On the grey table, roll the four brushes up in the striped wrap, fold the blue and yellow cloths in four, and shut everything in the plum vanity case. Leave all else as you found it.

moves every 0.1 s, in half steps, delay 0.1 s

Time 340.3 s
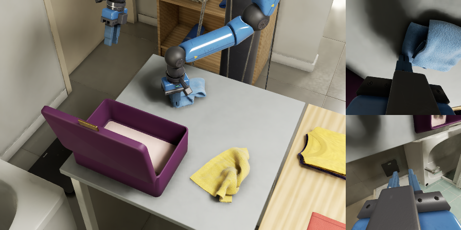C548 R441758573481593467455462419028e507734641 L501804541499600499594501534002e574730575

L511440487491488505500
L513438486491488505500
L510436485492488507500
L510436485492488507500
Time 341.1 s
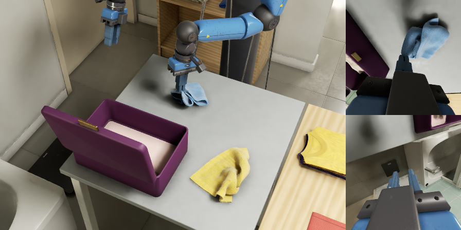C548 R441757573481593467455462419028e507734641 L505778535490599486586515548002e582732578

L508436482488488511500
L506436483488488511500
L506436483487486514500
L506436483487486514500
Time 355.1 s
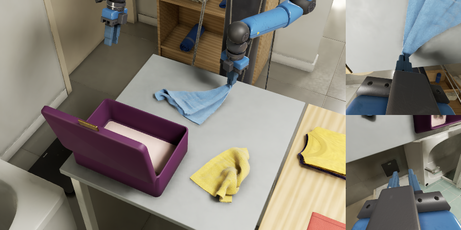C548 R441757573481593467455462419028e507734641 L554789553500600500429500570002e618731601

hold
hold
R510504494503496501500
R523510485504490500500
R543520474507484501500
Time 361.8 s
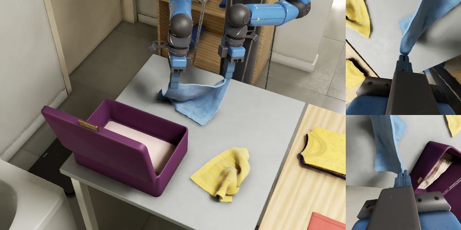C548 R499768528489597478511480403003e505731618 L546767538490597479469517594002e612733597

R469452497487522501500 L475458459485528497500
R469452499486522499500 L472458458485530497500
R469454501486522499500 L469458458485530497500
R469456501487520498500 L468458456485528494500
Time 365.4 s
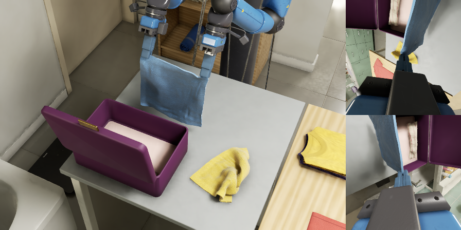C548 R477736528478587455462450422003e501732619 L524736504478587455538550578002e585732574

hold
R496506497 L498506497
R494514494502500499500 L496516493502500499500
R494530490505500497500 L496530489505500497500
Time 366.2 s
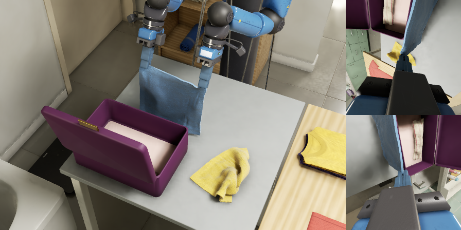C548 R476747526480590460461456419003e501732619 L523747503481590461539544581002e585732574

R516546532508500498500 L519546533507502496500
R517544534508500498500 L520544535508500498500
R517544534509502495500 L519544533510500497500
R517544534509502495500 L518544531509500495500
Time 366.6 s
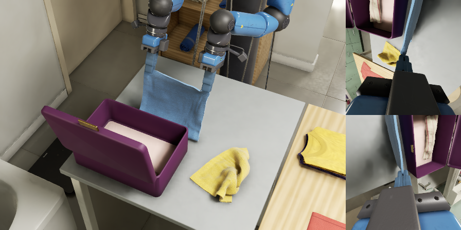C548 R480758534483593467459463417003e503733627 L527758511483593467541537583002e591734580

R517544534509500495500 L517544534509500495500
R518542536509500495500 L518542536509500495500
R519540538509500495500 L520540537509500495500
R520538539510500497500 L521538538509500495500
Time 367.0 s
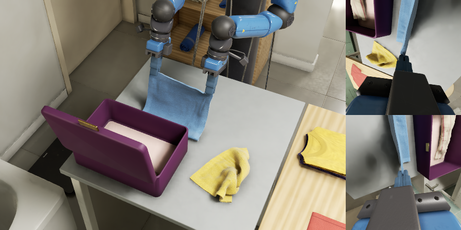C548 R483767541486595472458469415003e504734632 L530767517486595472542531585002e595734584

R520538539508500498500 L521538541507500496500
R520536539507500496500 L521536541507500496500
R521534541509500495500 L522534540509500495500
R522532543509500495500 L523532542509500495500
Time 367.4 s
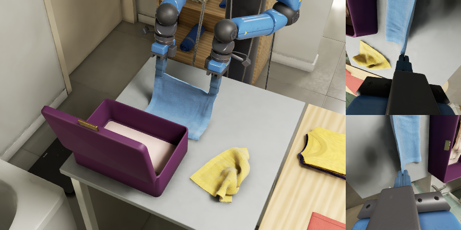C548 R487775550489597478457475413003e505734639 L535775526489597478543524587002e601734589

R521530546507500496500 L522530543507500496500
R521528546507500496500 L523528545507500496500
R524528546507500496500 L524526546507500496500
R524526546508500498500 L524524546507500496500
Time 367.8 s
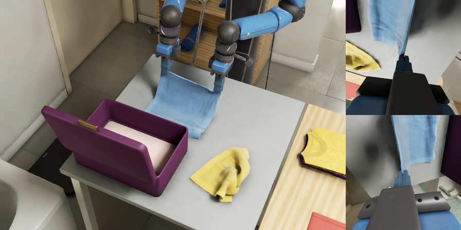C548 R492782560492598483456481412003e506734647 L540782536492598483544518588002e607734593

R522524547508500498500 L524524546507500496500
R522524547507500496500 L524524546508500498500
R524524546507500496500 L525524548508500498500
R524522546507500496500 L525524548507500496500
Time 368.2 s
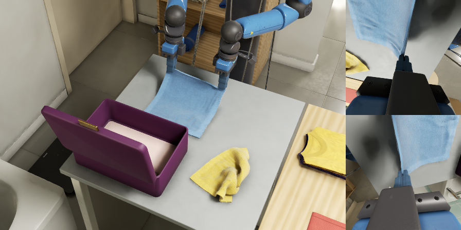C548 R497788570494599488456487411003e506733656 L545787546494599489544513589002e614732597

R522522547507500496500 L524522546507500496500
R520520544507500496500 L521520541507500496500
R518518536507500496500 L518518536505500497500
R512514525 L514512524505500497500
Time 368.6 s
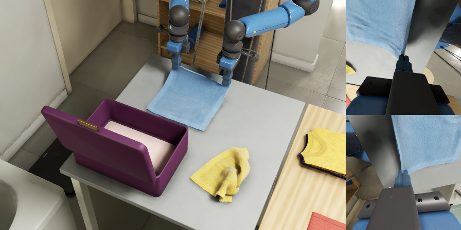C548 R502792580496600493456492411003e505731663 L550792556497600493544507589002e621731600

R508508514 L508508514
R504502507502500499500 L504504507
hold
hold
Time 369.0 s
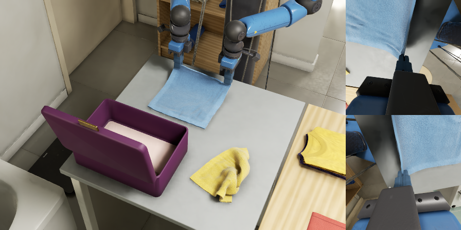C548 R504794583497600495456494410003e505731666 L552794559498600495544505590002e623730600

hold
R498496497 L498494497
R495490491 L495488491
R489480485 L491480484
R487472480503502501500 L487474477502502499500
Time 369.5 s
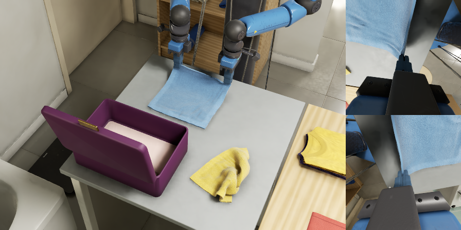C548 R503793582498600495456494410003e505731665 L551792558498600495544505590002e622730600

R486468476 L484470472
R485470474502502499500 L483470470502502499500
R483474470503502498500 L481472467503502496500
R481478470 L480478465503500496500
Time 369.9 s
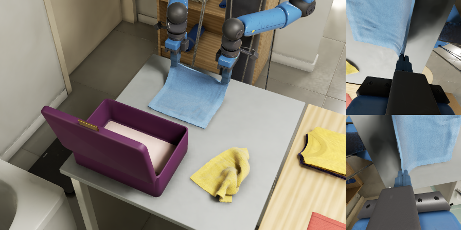C548 R500786577498600496455495411003e506732659 L548786553498600496545504589002e616732598

R479484466504502500500 L480484463503500498500
R480488463505502497500 L480490463503502498500
R480492463505500497500 L479492462505502497500
R480496463505500497500 L479496462505500497500
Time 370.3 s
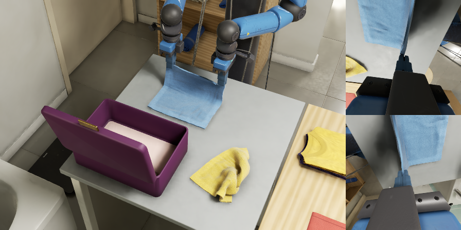C548 R495782568500600499454499411003e506734646 L543782544500600500547500589002e604734591

R480498463505502497500 L479498462505500497500
R480498463504502500500 L479498462505502497500
R480500463506500499500 L479500462505502497500
R480502463505500497500 L479504462505500497500
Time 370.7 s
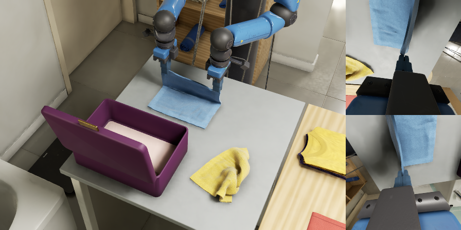C548 R491782561501600503453503412003e505734637 L538782536502600504547496588002e597734586

R480506463505502497500 L481506462504500495500
R480510465505502497500 L481510462504502495500
R481514467507502496500 L480514465505502497500
R480516468507500496500 L480518465507500496500
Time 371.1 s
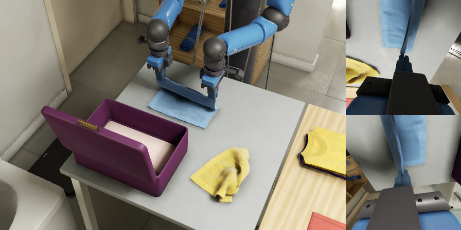C548 R487784553504600507453508412003e502733626 L534783527505600507547491588002e589733578

R481520470507500496500 L482522469507500496500
R484526472507502496500 L483524470507502496500
R485530474509502495500 L484528472509502495500
R486530476509500495500 L485530474509500495500
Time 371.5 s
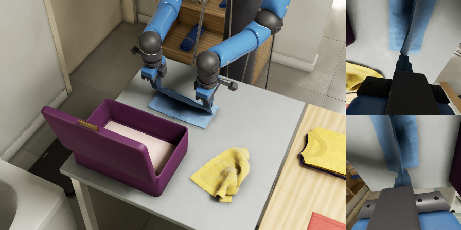C548 R483789546507599513452515413003e499731616 L530788520508599513548485587002e582731569

R487530477507500496500 L486532476507500496500
R488532479507502496500 L487534477507502496500
R490534483509502495500 L490534483507502496500
R491532489508500498500 L493532488507500496500
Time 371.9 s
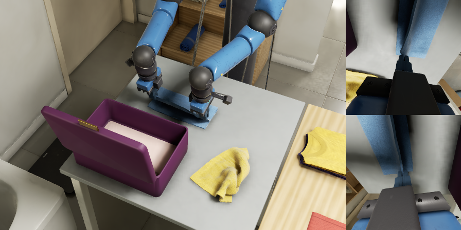C548 R480796541511598519452522415003e495727606 L527796515511597520548477585002e574727561

R495526496506500499500 L497526495507500496500
R501522502505500497500 L500520500505500497500
R502514503 L501514502503500498500
R501508502502500499500 L502510503
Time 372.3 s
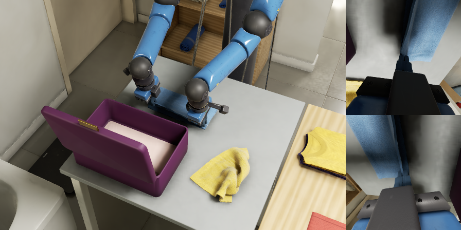C548 R479802539513596525453528416003e493723599 L526802513514596525547472584002e570723555

hold
hold
hold
R501500502500500500525 L502498499500500500523
hold
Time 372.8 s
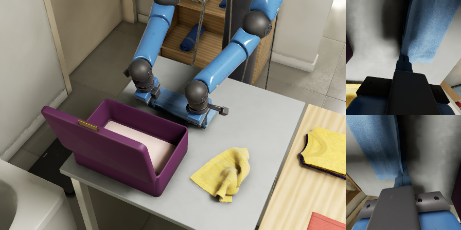C548 R479803539514596525453529417003e493723598 L526803513514596525547471583002e569723555

L500500500
hold
hold
hold
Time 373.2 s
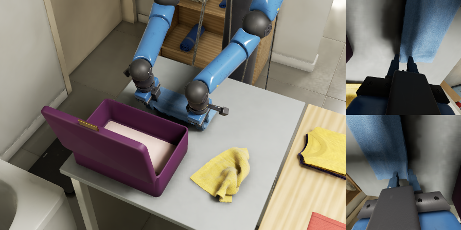C548 R479804540514596525453529417028e493723598 L526803513514596525547471583025e569723554

hold
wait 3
R499492498 L500492500
R498480497497500502500 L498480497497500502500
R492470498493500504500 L498470497495494503500
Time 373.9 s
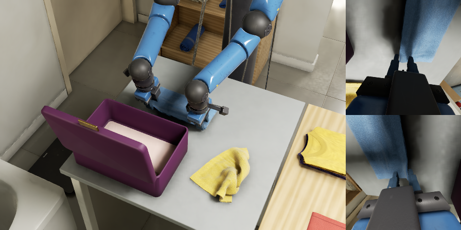C548 R479802539513596525453528416028e493723598 L526802513514596525547471583025e569723555

R486460503491500505500 L500464500492486502500
R482458508490500506500 L504466503492476502500
R479466512490500506500 L506476506494470501500
R478474514491500505500 L507486508495468498500
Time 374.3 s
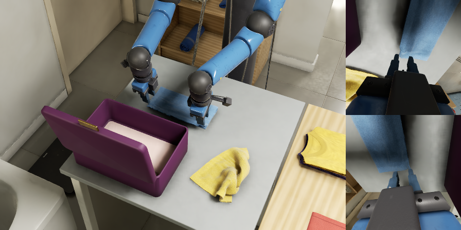C548 R476794540509598518452520415028e494726604 L526795513509597521536477591025e573726559

R477478515491500505500 L507490508495468498500
R477480515491500505500 L507490508496468500500
R478482514491500505500 L508492509496468500500
R477480515491500505500 L508492509495468498500
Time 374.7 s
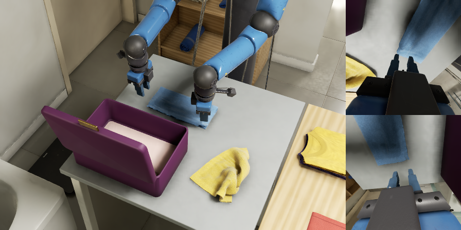C548 R471789543506599511451512414028e495729611 L527793515504598519512481597025e577728563

R477480515491500505500 L509492511495468498500
R478480517491500505500 L508490510496468500500
R476478518492500507500 L507492508496468500500
R474476519492500507500 L507496508497468499500
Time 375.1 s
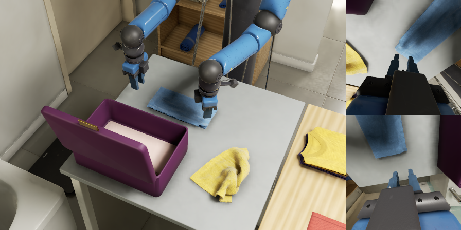C548 R465784547501600503451503413028e496731619 L529791517500599515484485598025e582731568

R473476522490500506500 L508498509497468499500
R472474525490500506500 L508498510497468499500
R472474527490500506500 L506498510498468501500
R470472528488500507500 L505500509498468501500
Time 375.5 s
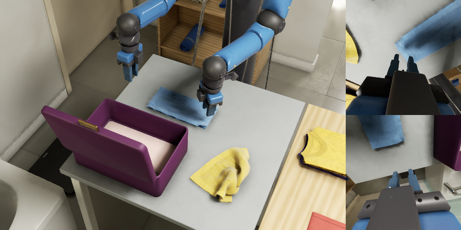C548 R459779552497600496451495413028e497732624 L531790519498599513463487592025e584732571

R466470530488500507500 L507504508498468501500
R466468533488500507500 L506506506498468501500
R465466536489500509500 L507508508499466503500
R464466538489500509500 L507510508501466502500
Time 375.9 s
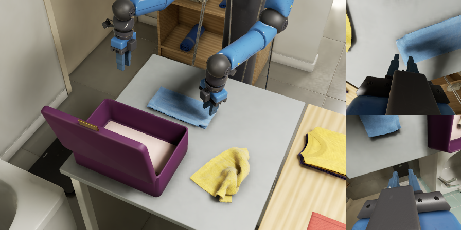C548 R452772559492599486451484414028e499734631 L532791520494599511442488580025e588733574

R464464538486500508500 L505510509501468502500
R462464539486500508500 L504512507501468502500
R462464539486500508500 L506512506501468502500
R464466538487500510500 L507510508501470502500
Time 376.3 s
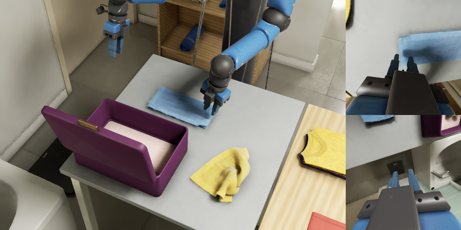C548 R444764568486596476453472416028e502734637 L533794522490599509423486563025e590733577

R469470535489500509500 L505510509501472502500
R475476525491500505500 L503508505499478503500
R482484517495500503500 L502504503499486503500
R491492509 L501502502
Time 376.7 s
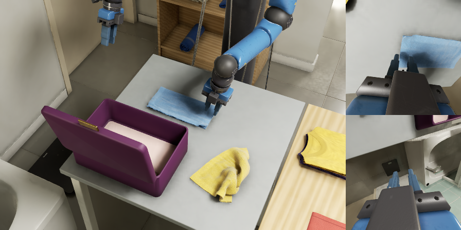C548 R437758575482593467455463419028e505734640 L534796524486599507413484546025e593734580

R497498504 L499500498500498500500
hold
L500500500
R500498500498500501500
